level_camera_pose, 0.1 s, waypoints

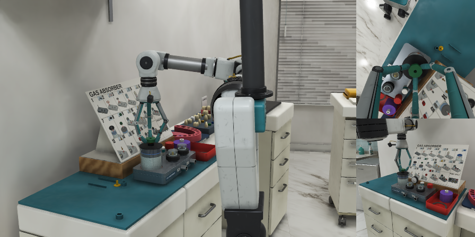R -107 500 1688, 1 100 0, -92 1 40, 33, tips 0 -24 198, 19 11 199, -20 10 199. Base. Camera 665, 0 24 97, 100 1 0
R473625672501600500408501540033t500500500i500500500m500500500 B500500500

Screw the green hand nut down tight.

R473625672501600500409501542018t500521494i475485490m527486490
